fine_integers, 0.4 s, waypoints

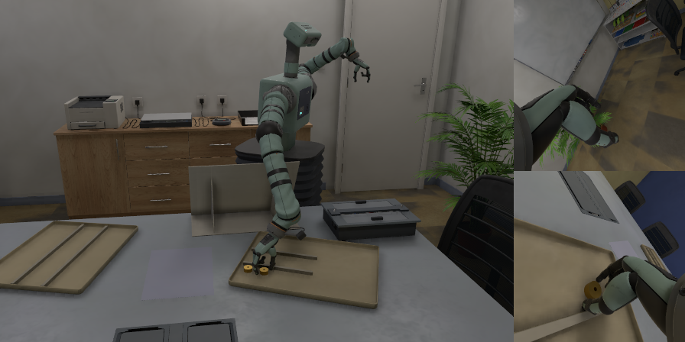R 192 -764 17, 0 1 -100, -61 -79 -1, 24, tips 13 14 105, 13 64 105, 5 36 62. L 261 462 489, 0 0 -100, -100 0 0, 34, tips 12 -7 105, 12 -72 105, 5 -37 62. Base. Camera 632 -1883 742, -36 88 -31, 92 38 0
19209,-76377,1744,-29660,10157,49,2425,1296,1360,10459,1304,6445,10530,528,3646,6230,26099,46186,48916,22136,-22245,25,3418,1236,-736,10462,1220,-7172,10534,519,-3657,6202,0,0,0

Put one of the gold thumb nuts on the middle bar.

19233,-76395,1739,-29659,10152,44,1546,1296,1960,10459,1305,5837,10531,443,3648,6257,26165,46203,48893,22124,-22215,26,3412,1230,-676,10463,1223,-7243,10529,521,-3656,6154,23,25,8
